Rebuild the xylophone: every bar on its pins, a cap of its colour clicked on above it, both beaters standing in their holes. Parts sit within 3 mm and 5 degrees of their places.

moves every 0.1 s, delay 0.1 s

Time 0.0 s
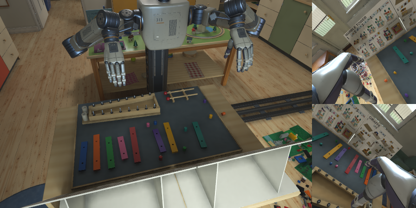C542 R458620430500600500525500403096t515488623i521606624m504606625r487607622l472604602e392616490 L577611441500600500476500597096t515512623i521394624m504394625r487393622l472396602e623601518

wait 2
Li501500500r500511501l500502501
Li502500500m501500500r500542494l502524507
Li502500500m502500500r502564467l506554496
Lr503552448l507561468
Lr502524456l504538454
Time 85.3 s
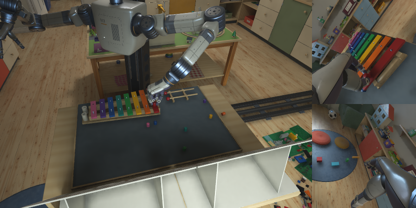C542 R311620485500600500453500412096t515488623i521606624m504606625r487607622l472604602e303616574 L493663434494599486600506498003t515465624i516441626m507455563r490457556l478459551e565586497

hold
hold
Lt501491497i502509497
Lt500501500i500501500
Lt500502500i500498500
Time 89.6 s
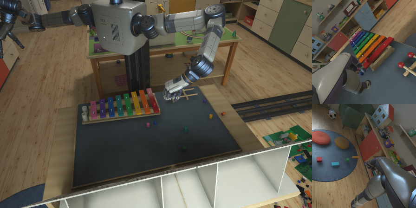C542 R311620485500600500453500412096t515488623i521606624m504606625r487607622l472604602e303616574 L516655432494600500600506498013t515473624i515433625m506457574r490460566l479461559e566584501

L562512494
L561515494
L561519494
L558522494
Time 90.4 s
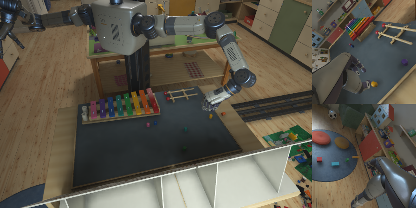C542 R311620485500600500453500412096t515488623i521606624m504606625r487607622l472604602e303616574 L560668427495600500600505499013t515473624i515433625m506457574r490460566l479461559e566592495

hold
hold
hold
L500500500
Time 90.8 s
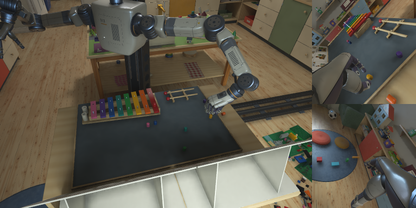C542 R311620485500600500453500412096t515488623i521606624m504606625r487607622l472604602e303616574 L563672427496600500600504498013t515473624i515433625m506457574r490460566l479461559e565594493

hold
L500502500
L500505500
L499509499
L499511499
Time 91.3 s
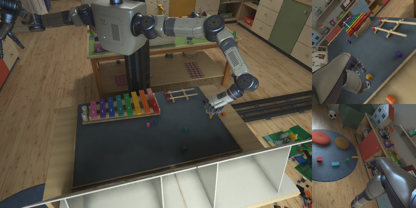C542 R311620485500600500453500412096t515488623i521606624m504606625r487607622l472604602e303616574 L563673427496600500600504499013t515473624i515433625m506457574r490460566l479461559e565595492

L499510499t500495500i500504500
L500507500
Lt500495500i500505500
Lt500495500i501505500
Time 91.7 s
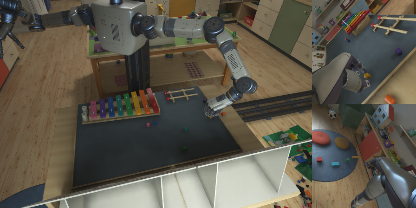C542 R311620485500600500453500412096t515488623i521606624m504606625r487607622l472604602e303616574 L563676427496600500600504499008t515469624i515436625m506457574r490460566l479461559e565596491

L500501500t500496500i501505500
Lt500496500i501505500
L499495500t500496499i500504499
L498486500t501490496i501510496m500500498r500500498l500499498
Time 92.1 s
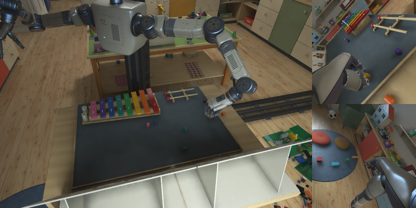C542 R311620485500600500453500412096t515488623i521606624m504606625r487607622l472604602e303616574 L563677427496600500600504499004t515467625i516439626m506457574r490460566l479461559e565596491

L489478500t501484494i502516494m500500497r500500497l501500497
L475475501t502483494i503516494m500500497l501499497
L459476501m500500497r500500497l501499498
L449478502501500501500m500500497r500500497l501499498e501482513
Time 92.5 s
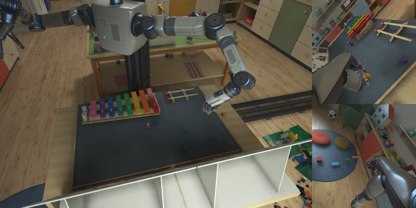C542 R311620485500600500453500412096t515488623i521606624m504606625r487607622l472604602e303616574 L557669427496600500600504499002t515465624i516441625m506456571r490460563l479460556e566593494

L444481502m500500497l500500498e500485508
L442484502m500500497r500500497l500500498e500489507
L441487502
L442488502m500500497r500499497l500499498
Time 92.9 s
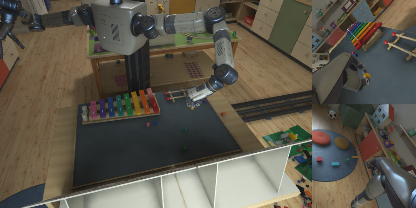C542 R311620485500600500453500412096t515488623i521606624m504606625r487607622l472604602e303616574 L536662428496600501600504498002t515465624i517441625m506456568r491460560l479460554e566587498

L441489502
L440490502m500500497r499499498l500499498
L440492502
L440493502
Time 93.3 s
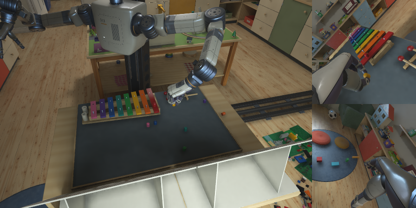C542 R311620485500600500453500412096t515488623i521606624m504606625r487607622l472604602e303616574 L513658429496600501600504498002t515465624i517441625m506456564r490459557l479459552e566587498

L439495502m500499499r500499499
L440496501499500502500
L441499502
L442502502
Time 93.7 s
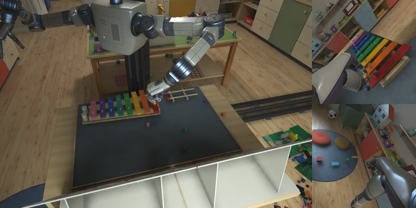C542 R311620485500600500453500412096t515488623i521606624m504606625r487607622l472604602e303616574 L490656430495600500600505498002t515465624i517441625m506455563r490458556l478459551e564592491

L450507502
L464512501
L479512500
hold
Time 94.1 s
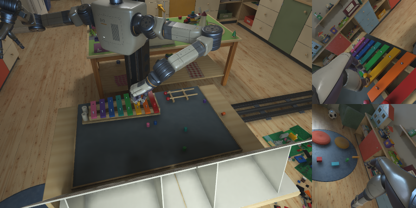C542 R311620485500600500453500412096t515488623i521606624m504606625r487607622l472604602e303616574 L473659430495600500600505498002t515465624i517441625m506455563r490458556l478459551e560601481

hold
hold
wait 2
L500500500500500499500
L501501500500500498500
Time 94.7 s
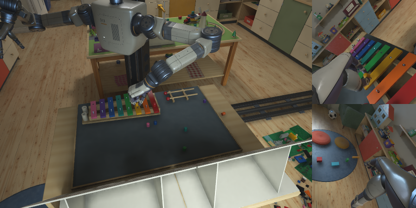C542 R311620485500600500453500412096t515488623i521606624m504606625r487607622l472604602e303616574 L472660430494600500600506498002t515465624i517441625m506455563r490458556l478459551e560603480

L501502500t503484494r500499499
L501504500
L500506500500500499500
L500507500
